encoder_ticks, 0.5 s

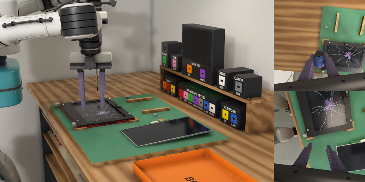R joints 101 46 -101 126 -86 83 4, 353 -164 105, 0 0 -100, 96 -27 0, 50. L joints 103 44 -86 104 -78 100 81, 439 192 212, 0 0 -100, 33 -94 0, 31. Torso joints 333. Base. Camera 112 -1463 489, 28 93 -25, 96 -29 -2
3200,2574,898,3482,1075,2996,2096,50,3218,2548,1073,3231,1163,3188,2969,31,333,0,0,2048

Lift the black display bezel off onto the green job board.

3193,2319,934,3426,1101,2983,2141,50,3203,2747,1133,3359,1182,3243,2440,0,333,0,0,2048
